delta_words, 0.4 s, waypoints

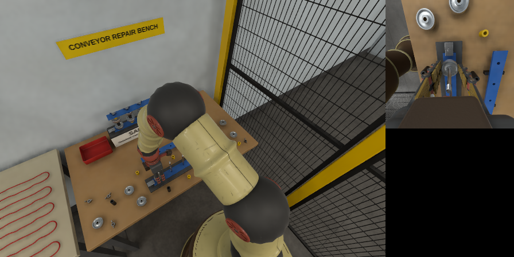R -176 879 378, 0 100 -1, -54 1 84, 47. Base. Camera 937, 0 79 62, 100 0 0

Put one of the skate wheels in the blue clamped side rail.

R right 1 down 16 tipaway 0 close 9 B500500500
